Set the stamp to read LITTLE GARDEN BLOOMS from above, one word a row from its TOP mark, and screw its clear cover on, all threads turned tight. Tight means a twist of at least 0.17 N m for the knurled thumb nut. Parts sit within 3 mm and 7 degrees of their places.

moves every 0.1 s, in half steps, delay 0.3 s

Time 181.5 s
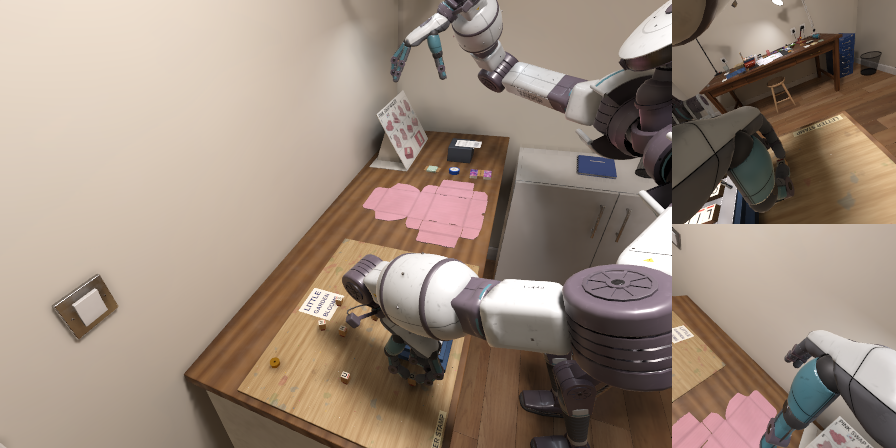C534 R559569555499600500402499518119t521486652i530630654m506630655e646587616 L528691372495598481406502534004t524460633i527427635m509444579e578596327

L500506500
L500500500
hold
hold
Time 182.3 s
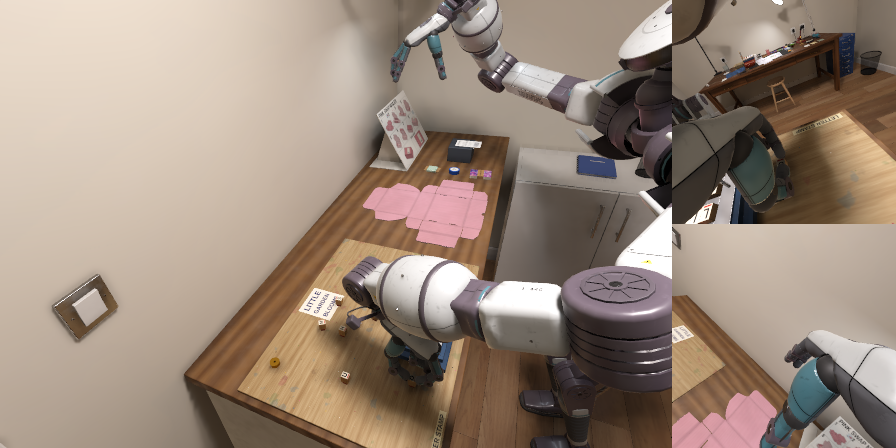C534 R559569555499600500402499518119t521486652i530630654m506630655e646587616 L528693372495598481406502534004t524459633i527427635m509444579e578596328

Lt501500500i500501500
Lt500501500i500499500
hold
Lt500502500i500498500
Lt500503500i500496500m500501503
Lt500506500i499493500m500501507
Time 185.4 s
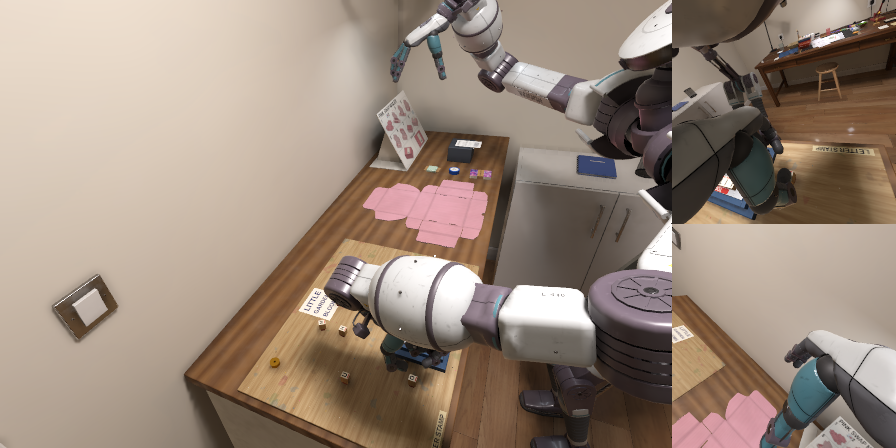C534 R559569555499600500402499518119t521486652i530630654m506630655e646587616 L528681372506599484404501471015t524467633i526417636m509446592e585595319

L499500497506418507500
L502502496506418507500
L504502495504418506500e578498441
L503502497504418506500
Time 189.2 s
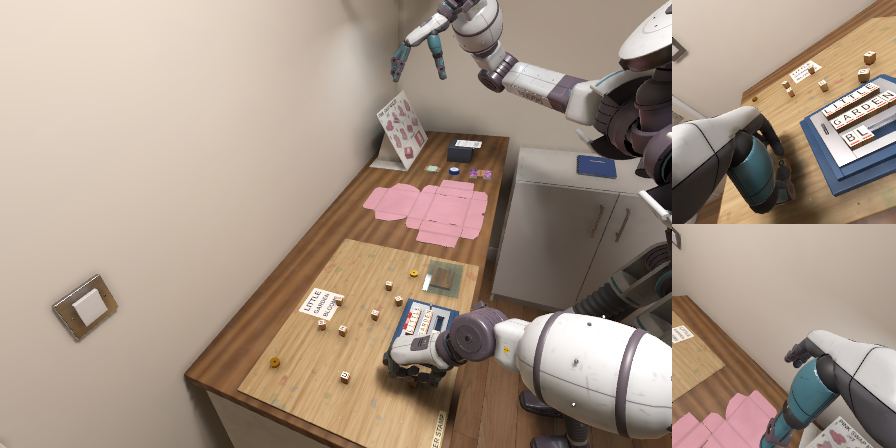C534 R559569555499600500402499518119t521486652i530630654m506630655e646587616 L527692373500600501594500465009t524463633i526421635m509446593e629597289

Lt500497500i500505500
Lt500502500i500501500
Lt500500498i500502498m500500499
Lt501496497i501504497m500500496
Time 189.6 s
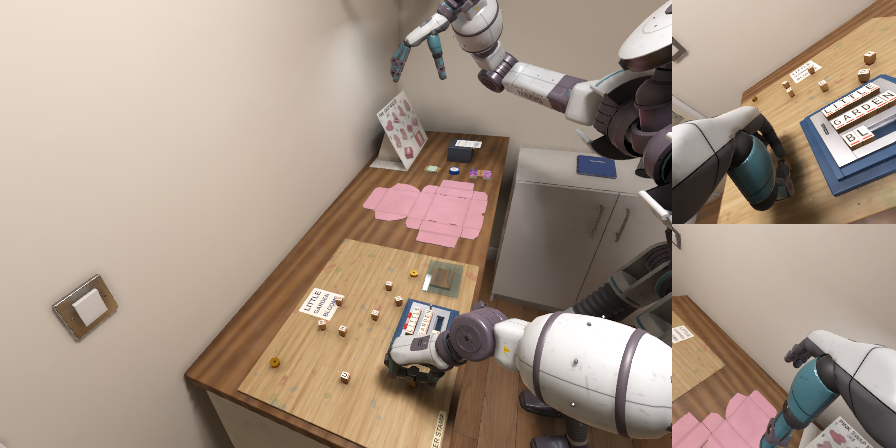C534 R559569555499600500402499518119t521486652i530630654m506630655e646587616 L527692373500600501594500465003t524459634i527426636m509446593e629597289

L500498500t501492497i501507497
L500486500m500500496
L500468500m500500496
L503448503m500500496
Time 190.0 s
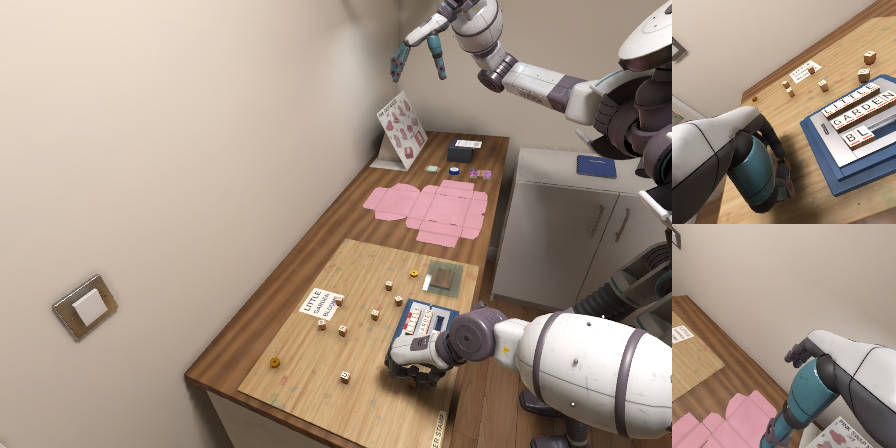C534 R559569555499600500402499518119t521486652i530630654m506630655e646587616 L527692373500600501594500465003t524460633i527427635m509446590e629597289

L507436509m500500496
L521442532501500503500m500500496
L539458557502500505500
L554478578502500505500m500500496
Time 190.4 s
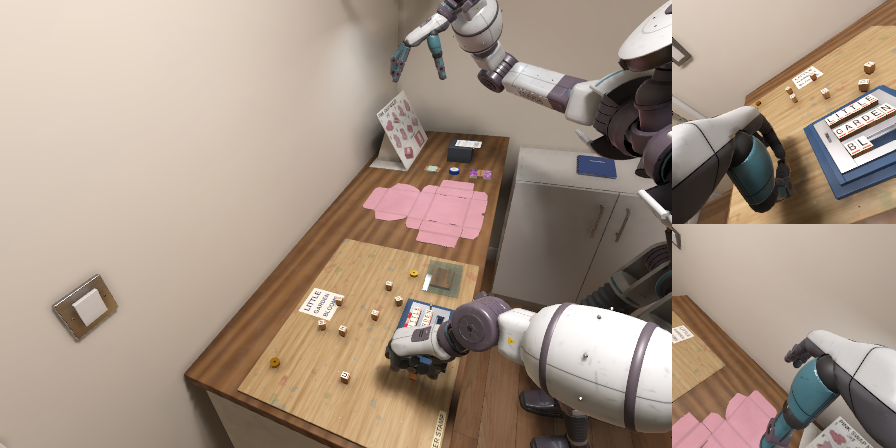C534 R559569555499600500402499518119t521486652i530630654m506630655e646587616 L528682374500600501594501465003t524460633i527427636m509446585e632596288

L561494590501498507500
L565504596501498507500e465498512
L561510590503500508500m500499498e458498517
L540518562
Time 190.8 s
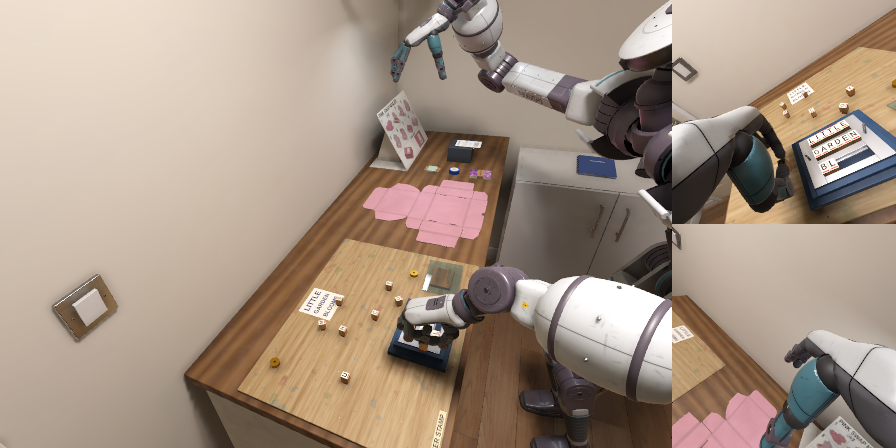C534 R559569555499600500402499518119t521486652i530630654m506630655e646587616 L538676390495600502594505466003t524460633i527427636m509446581e631597289

L522528531
L507518509
L502506501502500501500
hold
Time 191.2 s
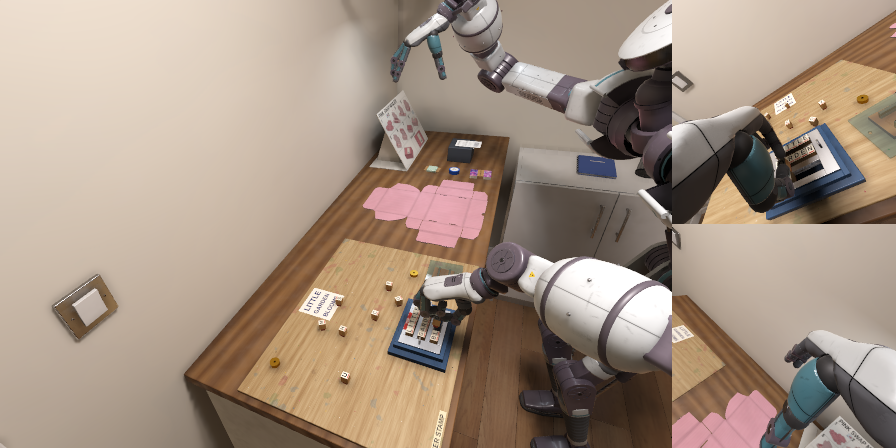C534 R559569555499600500402499518119t521486652i530630654m506630655e646587616 L548679404492600503594509466003t524460633i527427636m509445579e623597292

hold
hold
hold
L498500499
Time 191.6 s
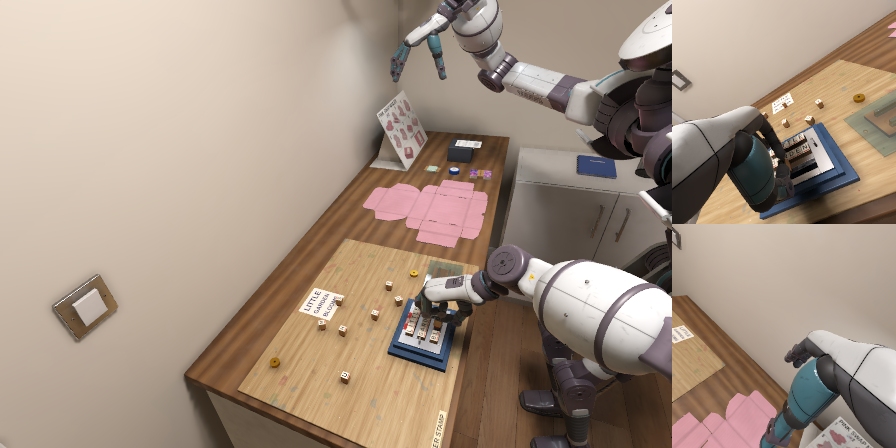C534 R559569555499600500402499518119t521486652i530630654m506630655e646587616 L548680404491600504594509466003t524460633i527427636m509445579e623597292

L497500497
hold
hold
hold
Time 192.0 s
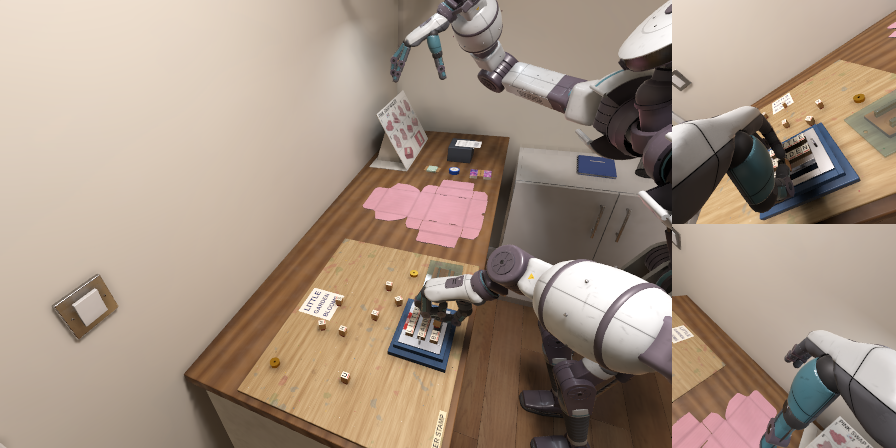C534 R559569555499600500402499518119t521486652i530630654m506630655e646587616 L547680404491600504594509466003t524460633i527427636m509445579e623597292

L502506501
L502512501
L502516501
L500518500
L500518500
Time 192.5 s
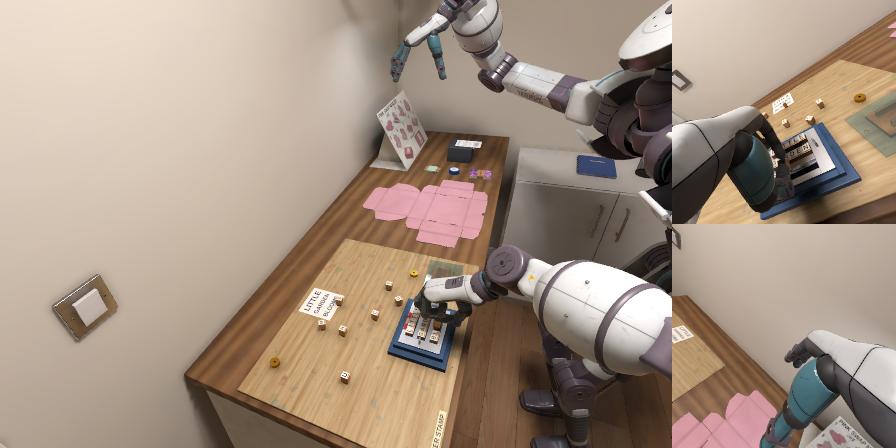C534 R559569555499600500402499518119t521486652i530630654m506630655e646587616 L548681404491600504594509466003t524460633i527427636m509445579e623598292

L500516500
L500510500
L500506500501502498500
L502502501500502496500
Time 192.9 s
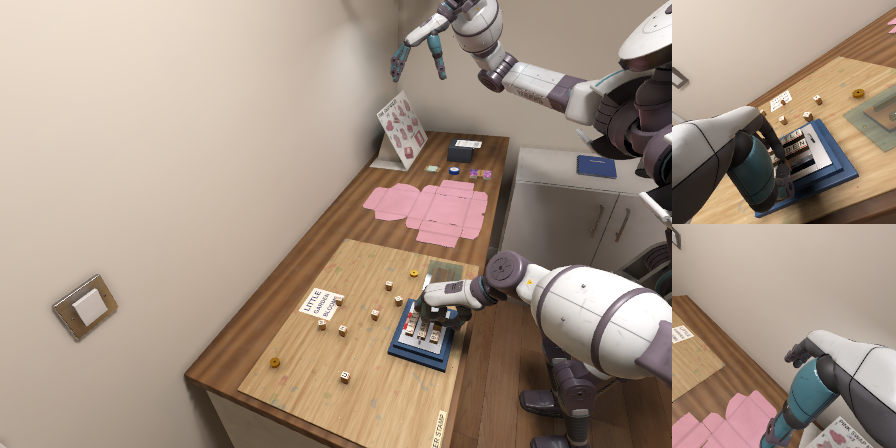C534 R559569555499600500402499518119t521486652i530630654m506630655e646587616 L548685404491600504594509466003t524460633i527427636m509445579e622599292

L502500501497500492500
L497502501494500489500
L496502500493500486500
L497502501
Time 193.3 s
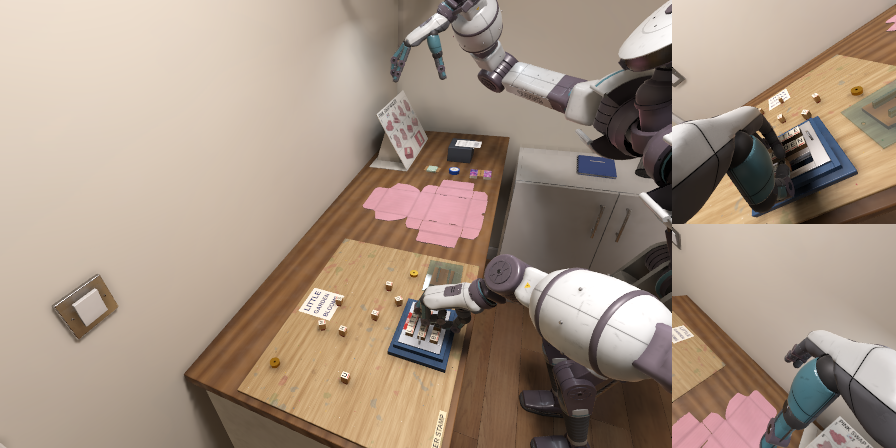C534 R559569555499600500402499518119t521486652i530630654m506630655e646587616 L548686403494600503594507465003t524460633i527427636m509445579e621598293

L500502500
L500504496502500501500
L497504492506500502500
hold
